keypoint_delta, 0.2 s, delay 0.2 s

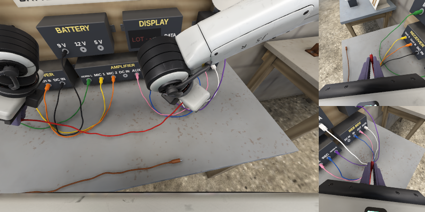R 99 324 279, 37 80 47, 68 12 -73, 11. L -401 316 190, -64 77 -1, -2 0 100, 12. Base. Head 0 54. Camera 479, 0 81 59, 100 0 0

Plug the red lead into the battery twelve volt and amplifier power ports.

R486475508470499509460499531 L508470501512501532500501557 B500500500
